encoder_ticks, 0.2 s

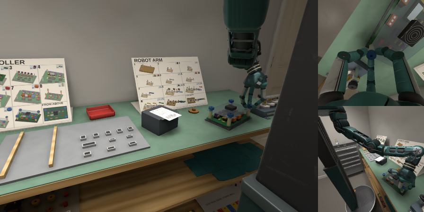R joints 54 54 38 -39 -106 -74, 337 -473 74, -1 -1 -100, 97 22 -1, 22, tips 0 -19 153, 18 11 153, -16 9 153. Torso joints 715. Base. Camera -170 290 365, 83 -43 -36, -45 -89 3
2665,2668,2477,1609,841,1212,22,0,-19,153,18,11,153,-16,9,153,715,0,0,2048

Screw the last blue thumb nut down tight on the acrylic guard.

2663,2628,2562,1595,859,1117,25,0,-21,152,20,11,152,-16,9,152,715,0,0,2048
